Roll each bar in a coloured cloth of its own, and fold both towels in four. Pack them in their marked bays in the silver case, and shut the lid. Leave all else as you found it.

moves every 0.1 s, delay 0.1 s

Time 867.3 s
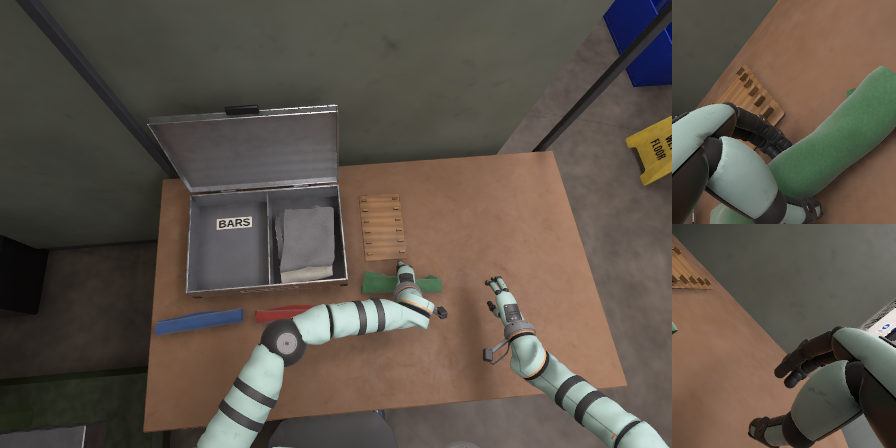C570 R600742292496588546492453588040t513513604i518566605m504566605e627663203 L548757302500600500501500400047t513491604i517431605m503431605e477697259

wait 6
L498498498
Lm501500500
hold
L499498499
hold
hold
L500498499
L501497499
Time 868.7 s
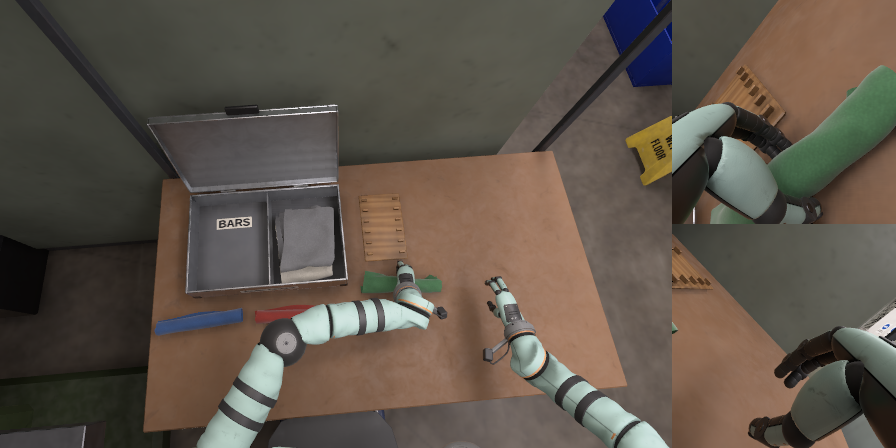C570 R600742292496588546492453588040t513513604i518566605m504566605e627663203 L548757302500600500501500400047t513491604i517431605m504431605e476697259

L502497498
L503497497
L502497498e504508498
L501497498e502510499
hold
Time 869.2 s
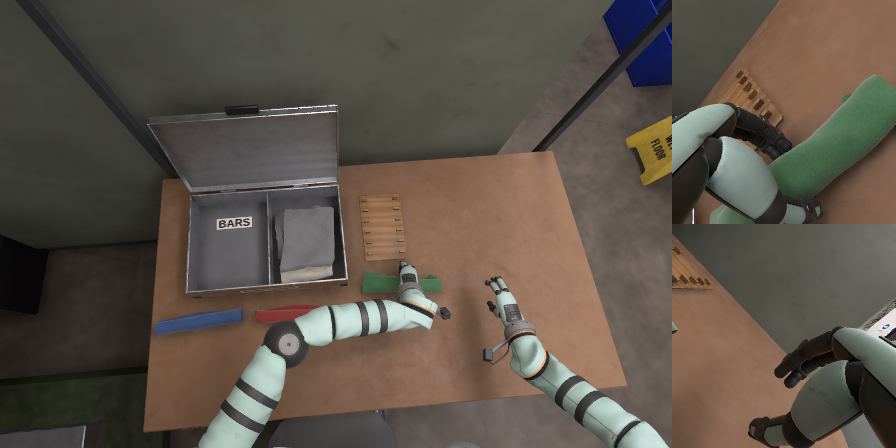C570 R600742292496588546492453588040t513513604i518566605m504566605e627663203 L549756302500600500501500400047t513491604i517431605m504431605e478698258

hold
L499498499
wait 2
L499499498
L499500498e503498499
L499501497e503498498
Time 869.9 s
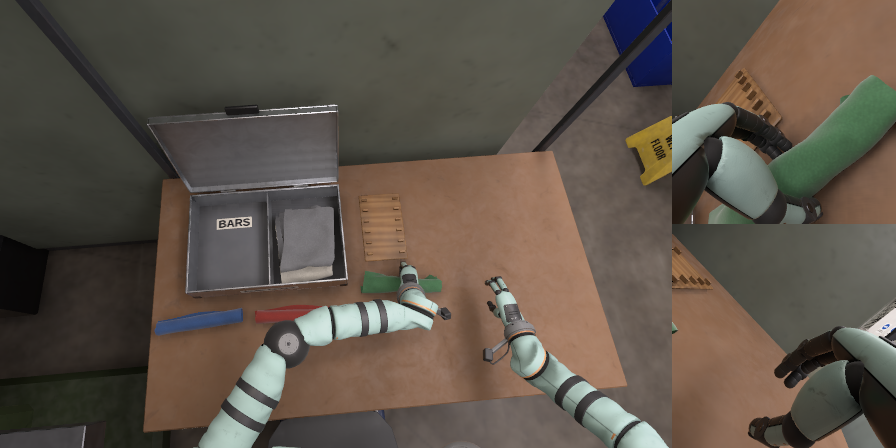C570 R600742292496588546492453588040t513513604i518566605m504566605e627663203 L550756301500600500501500400047t513491604i517431605m504431605e478699258

L499502497e502501498
L499502497
L499502498m499500500
L499502499499500500500
Lt499499501i501501500m499501500
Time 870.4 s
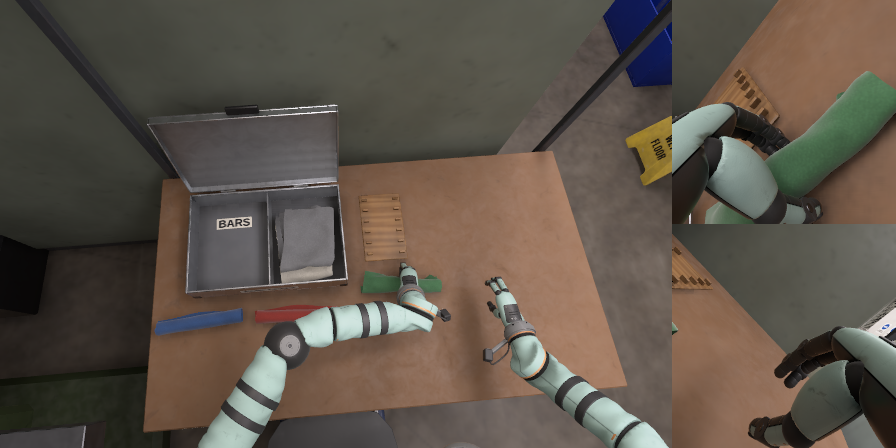C570 R600742292496588546492453588040t513513604i518566605m504566605e627663203 L550757301500600501501501400048t513491604i517430605m504431605e478698258

hold
Li501502500
Lt499497500i500503500m500503500
Lt500491500i500508500m500508500
Lt500489500i500512500m500512500
